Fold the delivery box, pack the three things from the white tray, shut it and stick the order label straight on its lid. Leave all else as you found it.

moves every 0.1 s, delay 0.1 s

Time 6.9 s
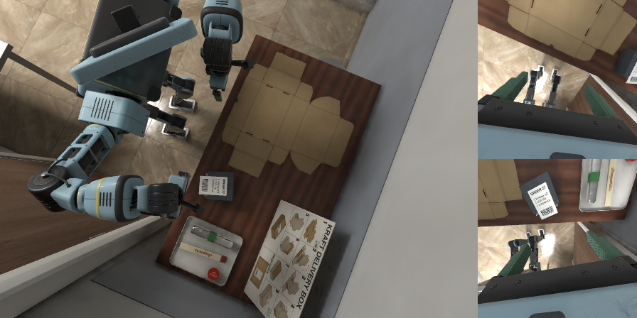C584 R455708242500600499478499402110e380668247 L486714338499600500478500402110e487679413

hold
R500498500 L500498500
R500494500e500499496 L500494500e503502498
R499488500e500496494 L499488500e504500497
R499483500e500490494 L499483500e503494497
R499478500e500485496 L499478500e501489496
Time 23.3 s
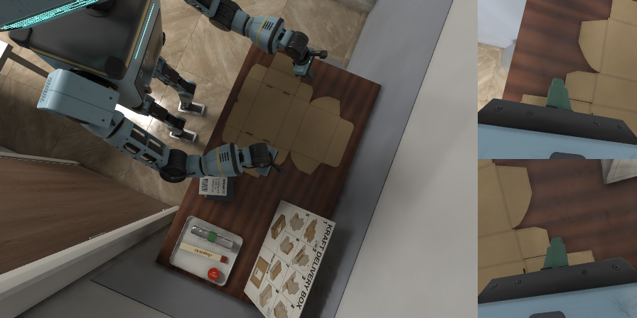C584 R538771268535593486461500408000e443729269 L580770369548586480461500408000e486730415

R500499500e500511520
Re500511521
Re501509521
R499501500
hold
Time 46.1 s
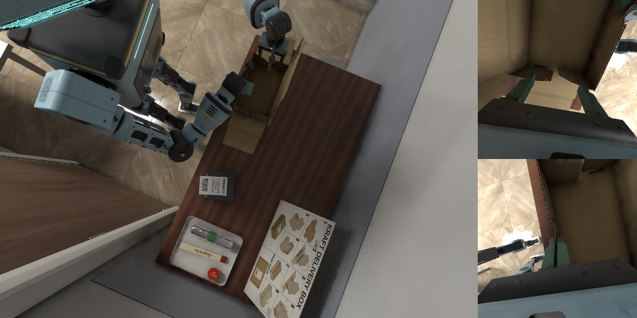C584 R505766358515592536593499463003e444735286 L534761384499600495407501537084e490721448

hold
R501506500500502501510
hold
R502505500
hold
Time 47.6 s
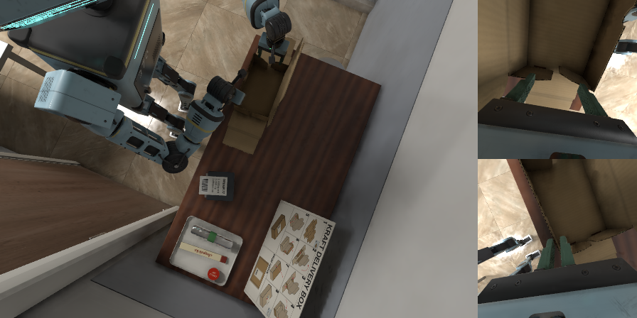C584 R499756336529593521578489438013e437735272 L534761384499600495407501537084e490722448

R492503435500533502500
R494503435500534501500
R496503440501534499500
R499505447503533495500
R502507455504532491500
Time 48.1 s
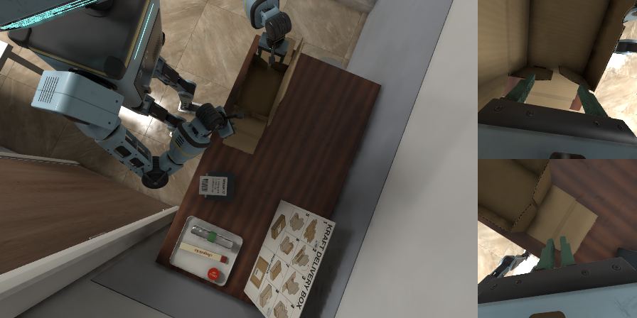C584 R495757304539592502527491404013e419737259 L534761384499600495407501537084e490722448

R504509460503531488500
R505511464503531486500
R505513465503531485500
R505516470503525487500
R506520480501515492500
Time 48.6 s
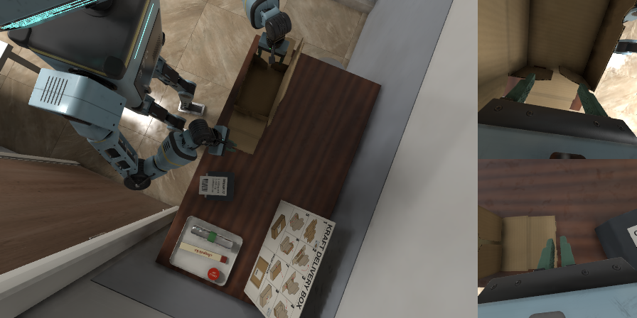C584 R497763284556581481471498404013e402742259 L534761384499600495407501537084e490722448

R505523490500507496500
R504525496
R503525498
R502523500
R502519503
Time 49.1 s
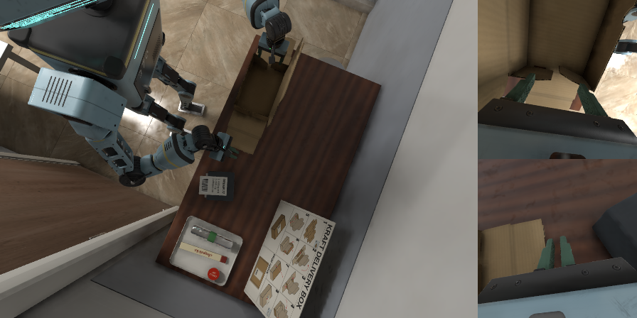C584 R499775281558579478465500406013e398744262 L534761384499600495407501537084e490722448

R503513506
R504507508
R506504512e507502505
R506503512
R504502508
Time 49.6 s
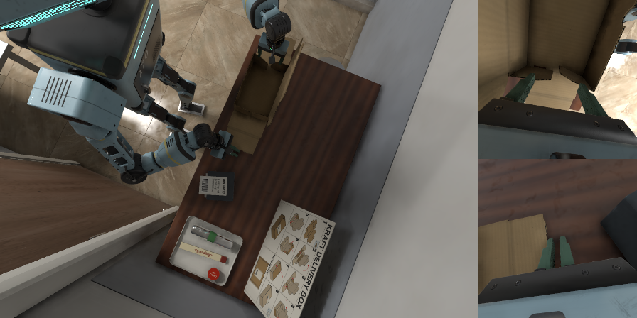C584 R500778284558578477464499407011e399746265 L534761384499600495407501537084e490721448

R503497505502499500500
R503488505504499499500
R504481506509499497500
R504481507516500494500
R504486508523500491500
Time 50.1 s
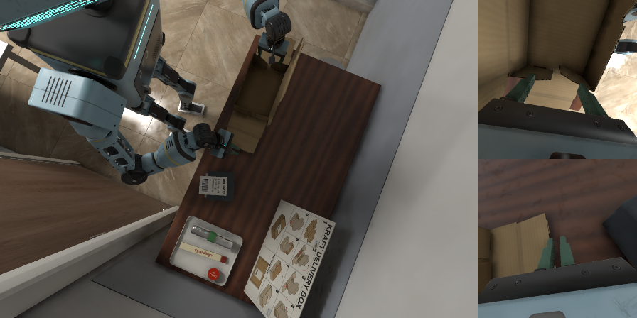C584 R500772285561578487464512407012e398745263 L534761384499600495407501537084e490721448

R504491509529499489500
R505493510532499488500
R505494510532500488500
R505494510530500489500
R505495511527500490500
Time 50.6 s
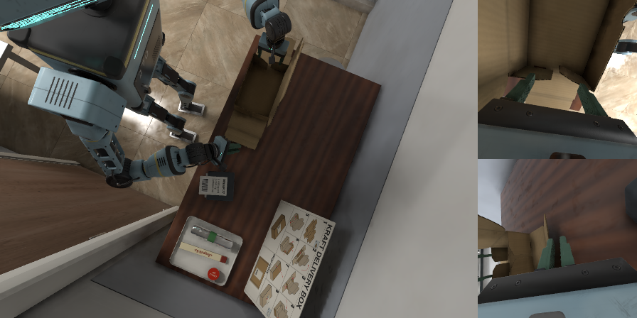C584 R502768289575561526473564428012e386743260 L534761384499600495407501537084e490721448

R506497513521500492500
R506503515514500494500
R508510519509496500500
R510518525506489507500
R512514525504484510500
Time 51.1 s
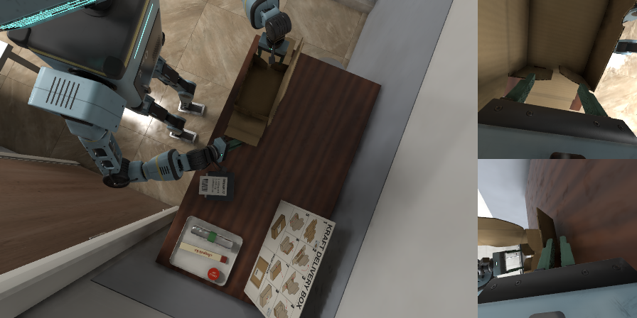C584 R505770298575549544479581446012e388742259 L534761384499600495407500537084e490721448

R510512524502482513500
R509501523501486511500
R508486521499493506500
R507476521498498502500
R508473521498499501500
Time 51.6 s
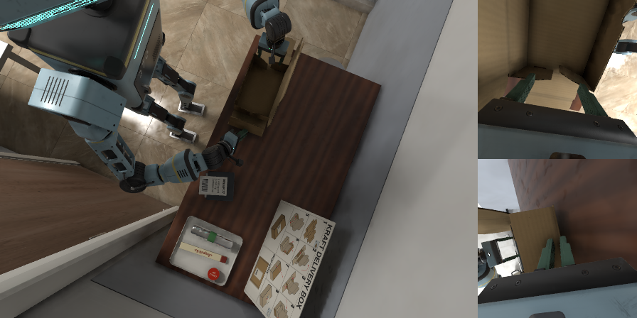C584 R509767308558558557478578442012e403740256 L534761384499600495407501537084e490721448

R508473522498499501500
R508473521498500501500
R507476518
R506479515
R505486510
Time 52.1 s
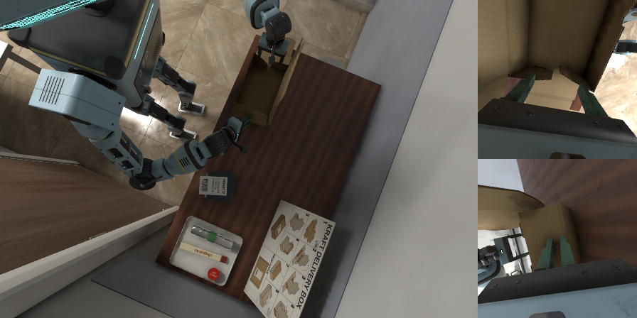C584 R512753318558560555478577440012e412740259 L534761384499600495407501537084e490722448

hold
R502499501
hold
hold
hold
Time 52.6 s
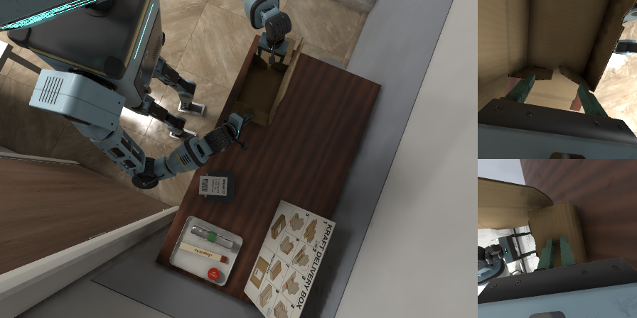C584 R513752319558560555478577440013e413740260 L534761384499600495407501537084e490722448

hold
R503502500
hold
hold
hold
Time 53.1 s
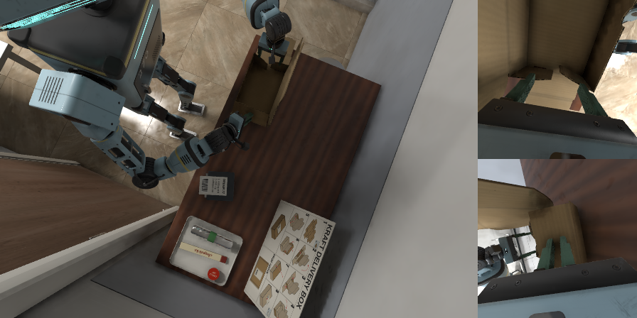C584 R513752319558560555478577440013e413740260 L534761384499600495407501537084e490722448

R502506499500500501540
R502510498500500501540
R502511498500499500540
R502510499500499500540
R502508500500500500527
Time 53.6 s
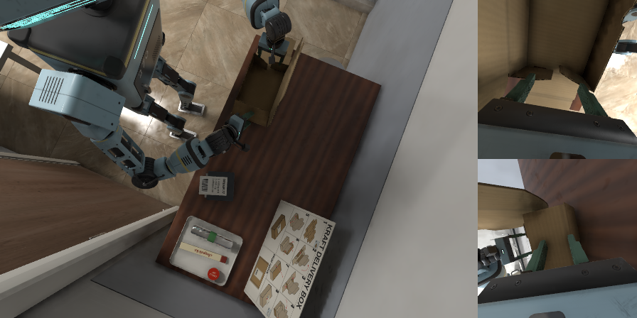C584 R513756318557560556478577440055e413740260 L534761384499600495407501537084e490722448

R503506501
R505505508
R508505516
R509504522
R509504521
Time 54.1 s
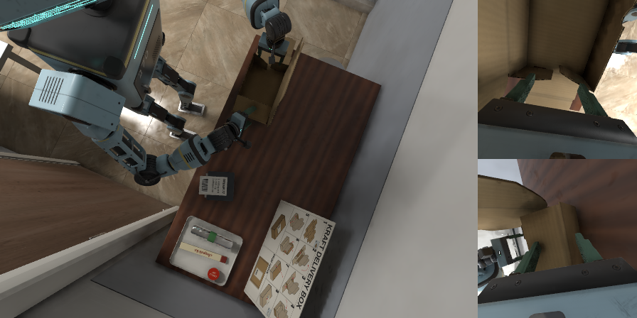C584 R516758324557560556478577440068e415742265 L534761384499600495407501537084e490722448

R507505517499500501500
R506505513497500501500
R505504508492500502500
R505504505487501504500
R505504503483501505500
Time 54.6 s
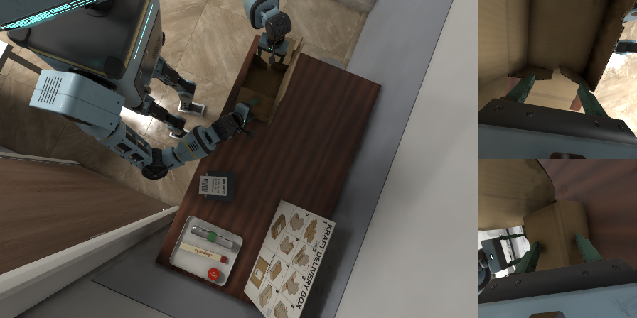C584 R518760330555568548475569432068e422742270 L534761384499600495407501537084e490722448

R505504502480501506500
R504504502479501506500
R503506502480501507500
R502509502481501507500
R502510503481500508500
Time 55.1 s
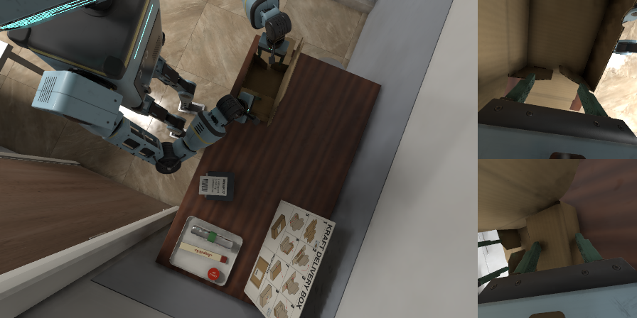C584 R520762331548586519468537413068e435738276 L534761384499600495407501537084e490721448

R502512503480499508500e527488516
R502512502481499507500e524488516
R501509500488500505500
hold
hold
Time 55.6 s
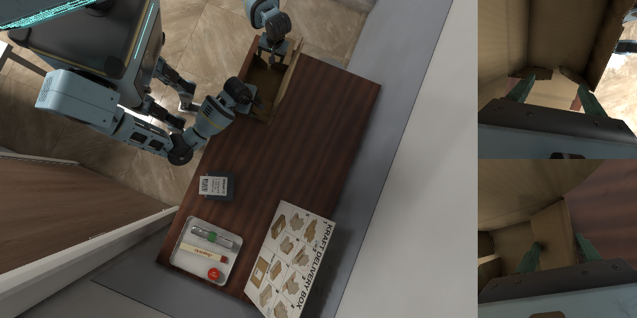C584 R520766331539592496466511407068e444734282 L534761384499600495407501537084e490722448

hold
R499507493494500502468
R497513487490500504500
R498516490492500503500
R499518495
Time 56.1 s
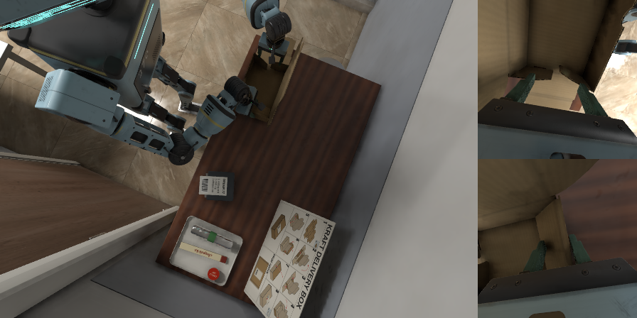C584 R519770328536593487465501406036e445734283 L534761384499600495407501537084e490722448

R500520499
R501520500
R501513500
hold
hold
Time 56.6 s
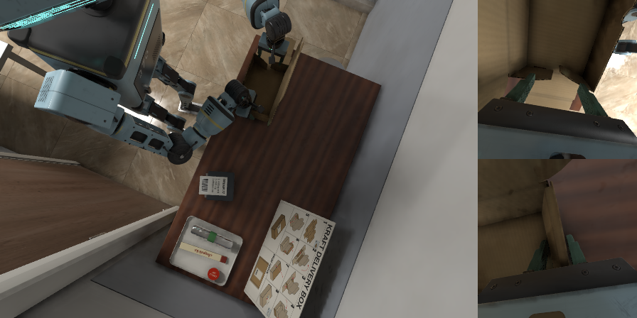C584 R518777328535593487465500406036e443735283 L534761384499600495407501537084e490722448

hold
R500501495500500501464
R498501491
R498501492
R499501492
hold
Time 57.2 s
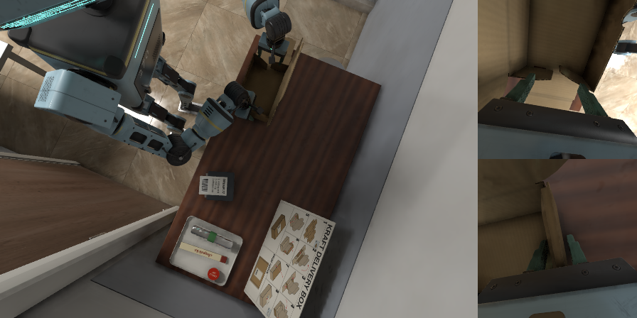C584 R518777327535593488466501406038e442736282 L534761384499600494407501537084e490722448

L499513501
R501504495 L499511502
R502507498 L499507501
R502511502 L500495500
R502515502500499499500 L500483500e508486506
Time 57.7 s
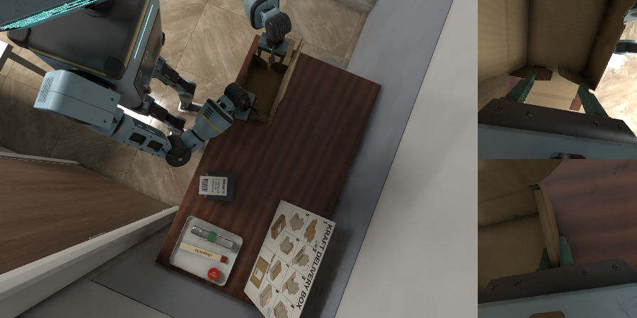C584 R517776325534593487465499406009e442735281 L533760384498600495407500537085e491721448

L502484500e509485507
hold
hold
hold
hold
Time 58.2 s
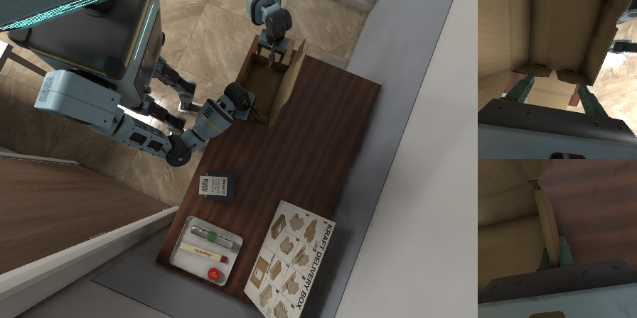C584 R517776325534593486465499406009e442736281 L533755384498600495407500537085e493717450

hold
L503501500
L504501499
hold
L502501500
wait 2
R502516502501500499513 L508502517496486498460
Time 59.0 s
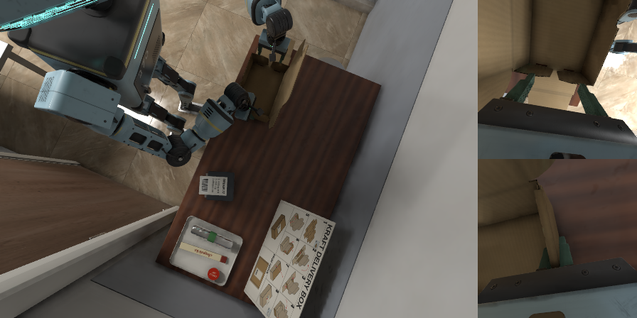C584 R517776325534593486465499406009e442736281 L533755384498600495407500537085e493717449

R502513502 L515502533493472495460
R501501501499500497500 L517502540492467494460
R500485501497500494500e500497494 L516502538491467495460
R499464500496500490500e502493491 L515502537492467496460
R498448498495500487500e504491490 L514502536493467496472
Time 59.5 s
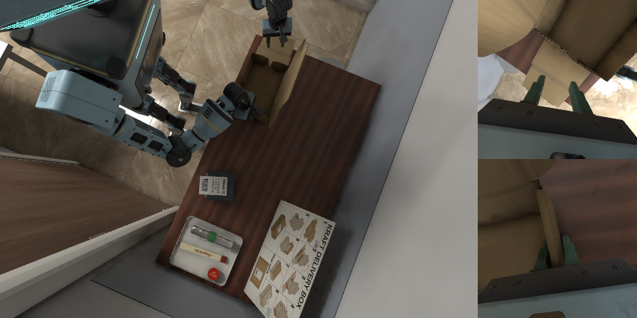C584 R517772325539591486465500406022e442735279 L541756401512598485402509485033e483719467

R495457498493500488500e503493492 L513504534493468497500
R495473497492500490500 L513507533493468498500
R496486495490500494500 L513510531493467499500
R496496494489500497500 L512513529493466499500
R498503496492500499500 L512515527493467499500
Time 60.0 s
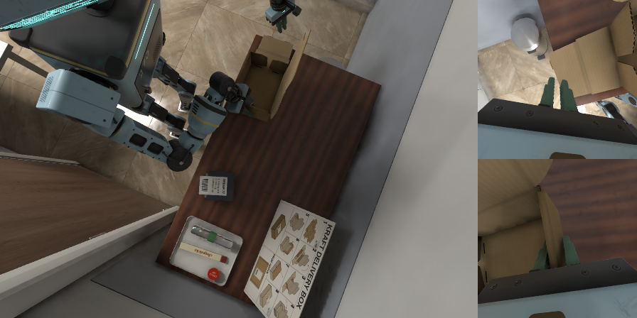C584 R515755323554580473465492407025e444732277 L548759419526595484429507429012e474721475

R499508498 L511518525494469500500
R499513499 L508521518496477500500
R499514499 L506522510498487500500
R500509500 L505522505499494500500
R500504500 L504522502
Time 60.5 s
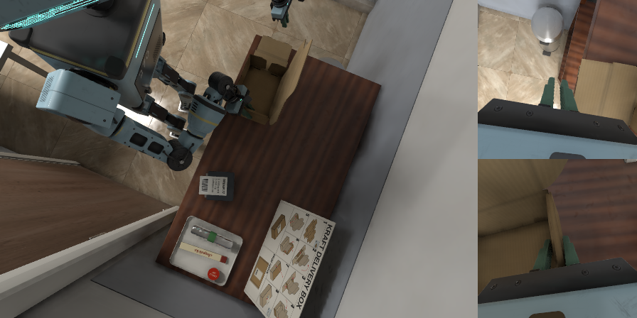C584 R515760322554578469465488407022e443733277 L553768429532594488465500406012e470725474

L502522500
R499501500 L501521499
L499517497
L497513495
L496508491
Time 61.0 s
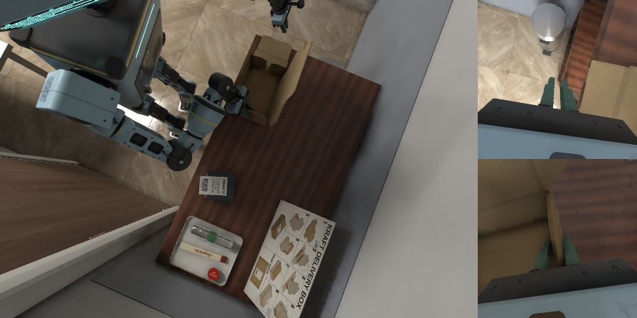C584 R515760322554578469465488407022e443733277 L554779428532594488466500406012e469728472

L495503488
L497499490
L499498496
L500492499499500500500
L499485500497500501500
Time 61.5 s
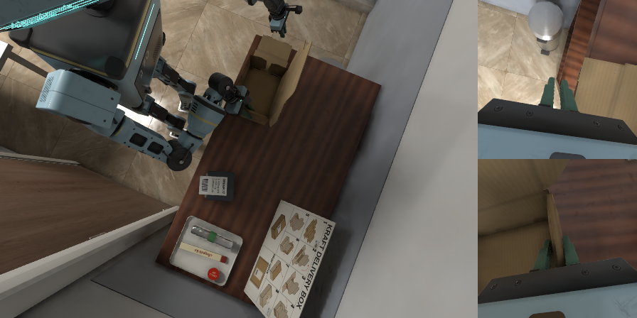C584 R515760322554578469465488407022e442733277 L552779424532594488466500406012e469729471

L499483499492500503500
L498485497485500506500
L498487495477500509500
L498490495472500510500
L498493494469500511500
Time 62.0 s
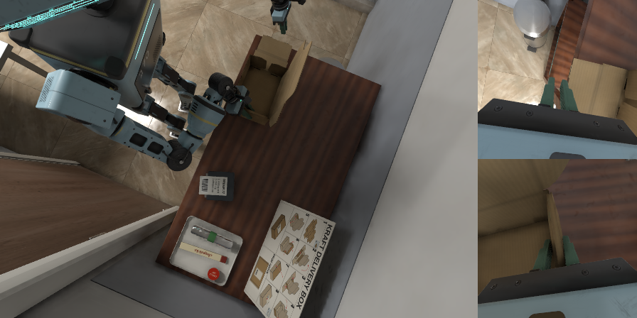C584 R515760322554578469465488407022e442733277 L552771422523590463467471410012e468728473

L497495492468500511500
L497498491468500512500
L497500492470500511500
L497502490478500508500
L496505488488500504500
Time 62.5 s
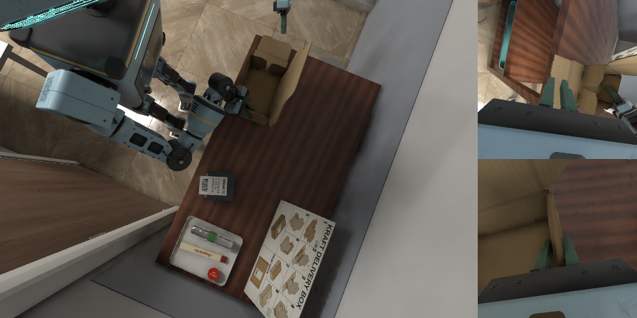C584 R515760322554578469465488407022e442733277 L550769419507558419479422442012e470732466

L493509483
L491512479500500500500
L490510473503500499500
L490505472505500498500
L491492477504500499500
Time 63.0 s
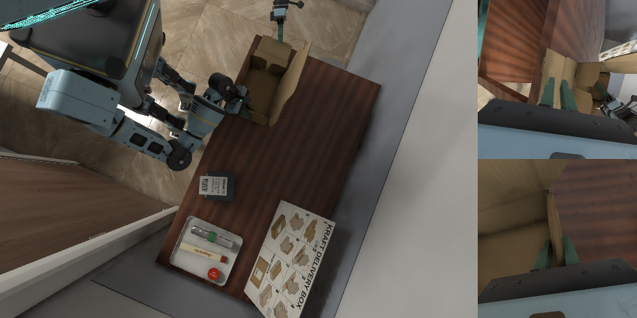C584 R515760322554578469465488407022e442733277 L546773407506555417479419445012e466737462

L494479483503500499500
L494473483
L493473481502500500500
L493473480502500499500
L493473482
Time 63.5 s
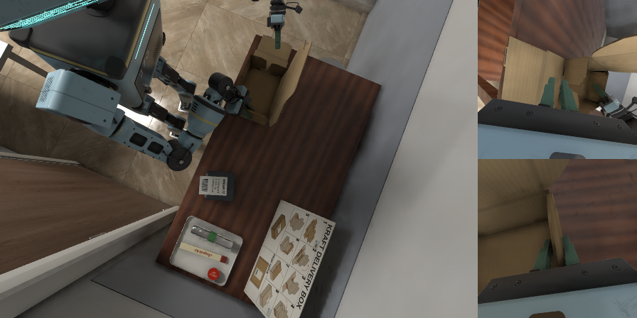C584 R515760322554578469465488407022e442733277 L542761397507560420478423440012e465736464

L494477485
L496482488
L498490493
L499497497
hold
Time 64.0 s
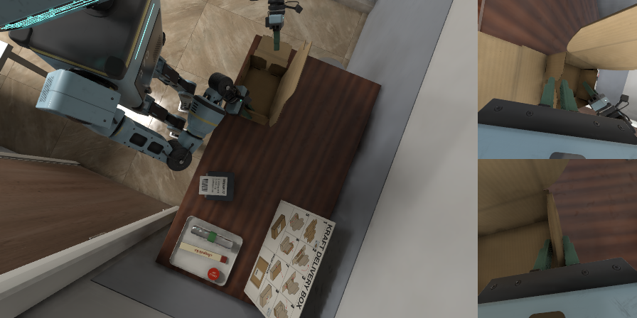C584 R515760322554578469465488407022e442733277 L540752391508560420478423440012e467736464

hold
hold
L500500500501500500500
hold
R499499500
hold
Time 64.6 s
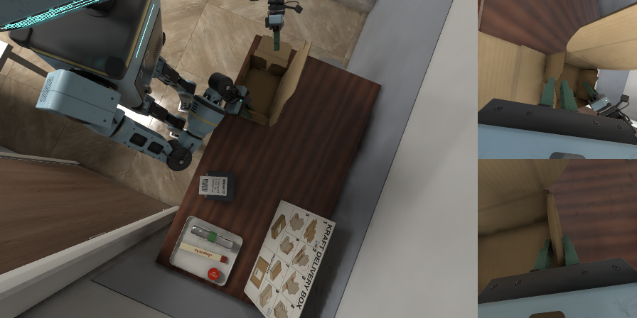C584 R514760322554578469465488407022e442733277 L540752390508561421478424439012e467736464

hold
hold
R498508498504499501500 L503502516507500497500
R497517496507499503500 L506504532515500495500
R498519495508500504500 L507505538519500494500
R498518496508500504500e492502492 L507507536519500493500
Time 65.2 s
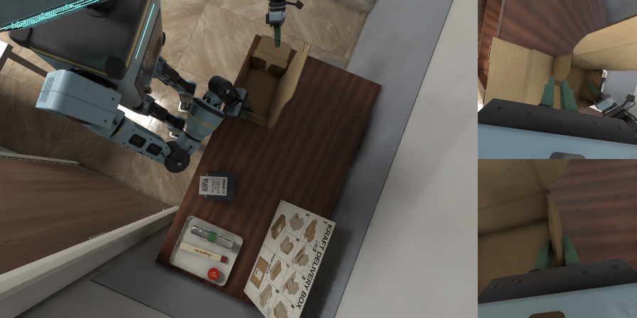C584 R514765321552582475466493406022e439735275 L542753399511571430474434429012e468731470

R499516497506500505500 L508510532520499492500
R499516497505500506500 L509512530521499492500
R500515498504500507500 L510513529522500492500
R500514498504500507500 L509516528524500492500
R501513499503500507500 L508519524524500492500
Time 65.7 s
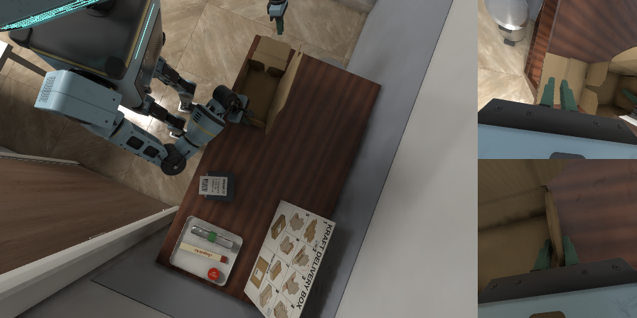C584 R513773320543589484466499406022e437736273 L546760416523590462467471410012e469725476

R501512499503500507500 L508518520522500493500
R501507499502500505500 L505513513515500495500
R501506499 L503507506507500497500
hold
L501500500501500500500
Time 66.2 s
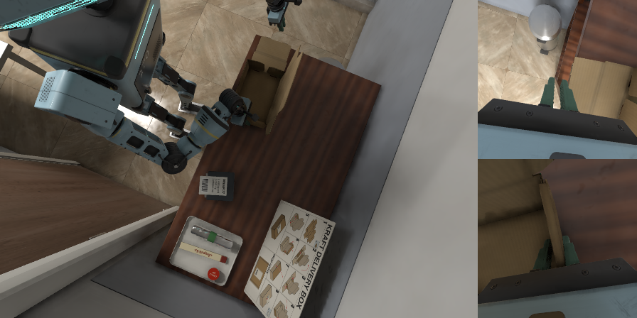C584 R513777320535593488466500406022e438736274 L549767424532594488466500406012e470724475

hold
hold
L500500500
hold
R501502497499500500496
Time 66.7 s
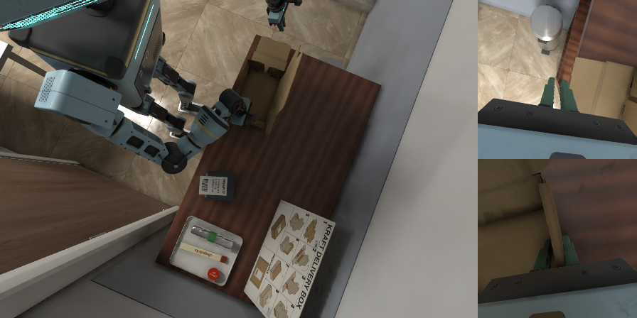C584 R513777320535593488466500406022e438736274 L549767424532594489466500406012e470724475

R501502495
R501501495500499500496
R500501496
R500501498499500499496
R500501499499500499500
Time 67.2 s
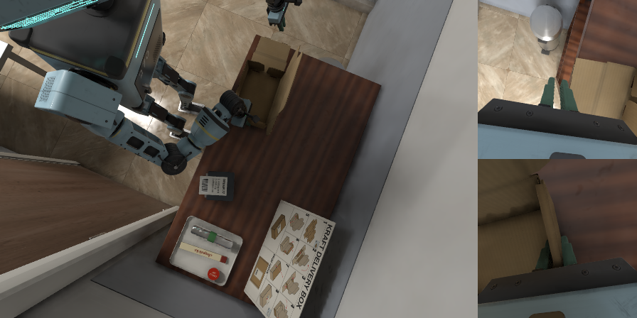C584 R513777318535593488467500406016e438735273 L549767424532594489466500406012e470724475

R500501499499500499496
hold
R500502499499500499506
R500504499
R500507499499500499506
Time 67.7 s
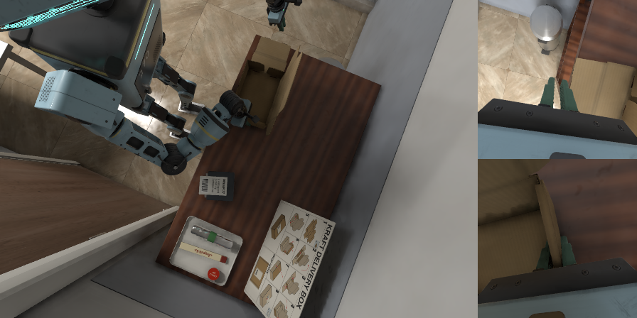C584 R513777318535593488467500406015e438735273 L549766424532594489466500406012e470724475

R500511499
R500513499
R500513499
R500513500
hold
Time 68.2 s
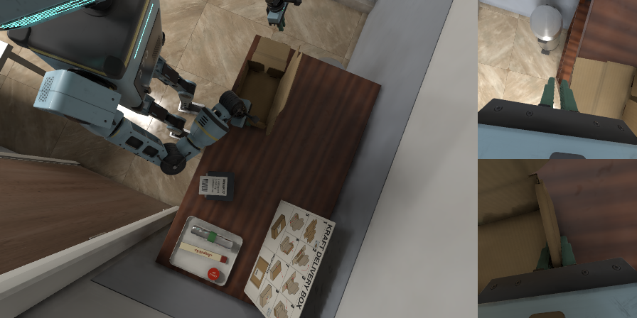C584 R513777318535593488467500406015e438735273 L549767424532594489466500406012e470724475

hold
R500510499499500500490
R500507499
R500506499
R500506500499500500493
R500506501499500500494
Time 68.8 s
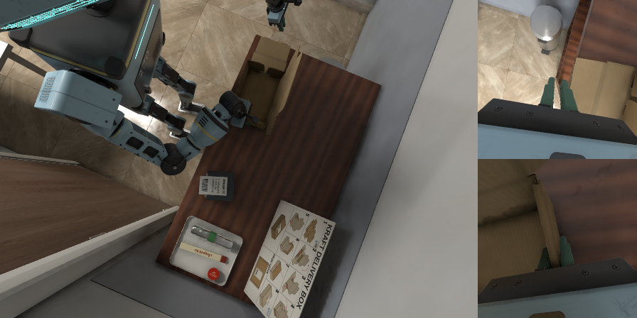C584 R513777318535593488467500406010e437736273 L549766424532594489466500406012e470725475

R500506501499500500495
R500507501499500500495
R500507501499500500495
R500509501
R500512501
hold
R500513501
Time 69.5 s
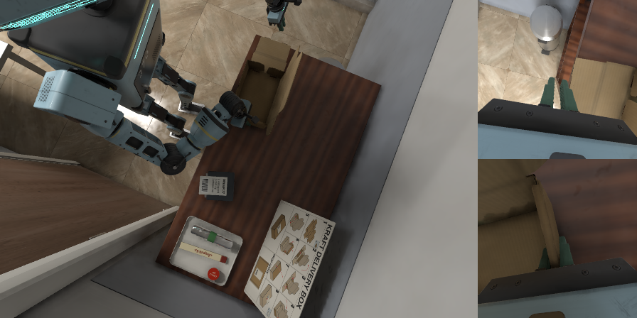C584 R513777318535593488467500406009e438735273 L549766424532594489466500406012e470724475

hold
hold
R500512501500500499500 L501510498500499500500
R500510501 L501518496
R500509501 L500521495500499500500
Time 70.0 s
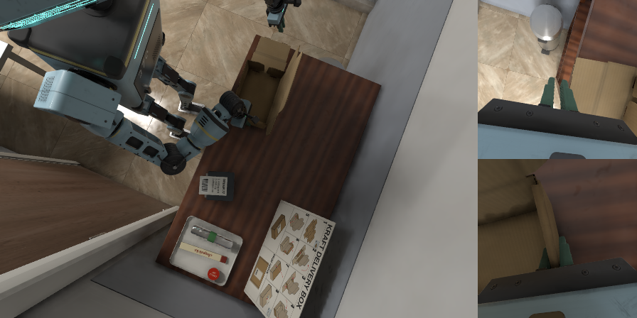C584 R513777317535593487467499406009e438736273 L549770423532594489467500406012e469726474

R500508500 L500519495500499500500
L500519496
L499519496
L498513494
R500507500 L498506491
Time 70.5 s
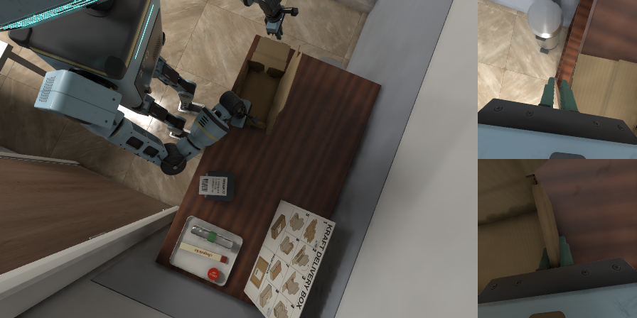C584 R513777317535593487467500406009e438736273 L548780420532594489468500405012e468730471

L498501490
L498499491
L499498494
L499495494
L498488494497500501500
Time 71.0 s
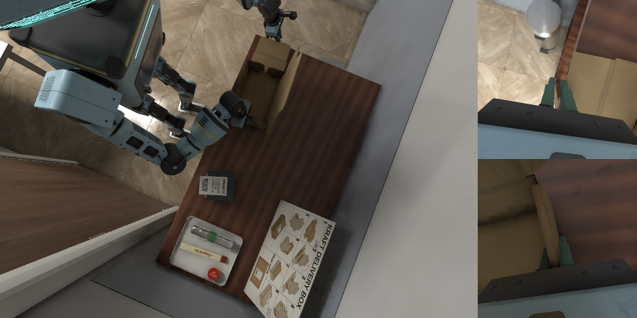C584 R513777317535593487467499406009e437736273 L547779418533594491468501405011e468730470

L498481494493500502500
L498483493485501505500
L498487492478501508500
L497490492472501509500
L497492491469500510500
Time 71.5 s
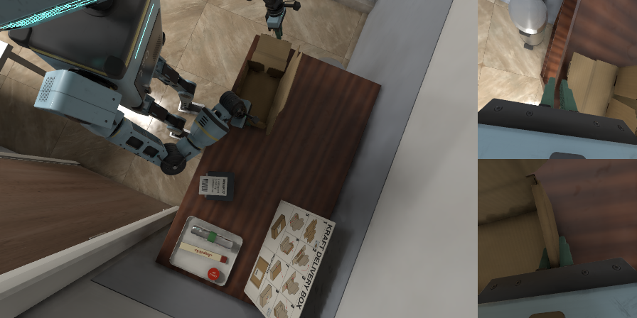C584 R513777317535593487467500406009e437736273 L546770416524590463469470410012e467729473

L497495491469500511500
L497497490469500511500
L497499489468500510500
L497501490470500509500
L497504489481501506500
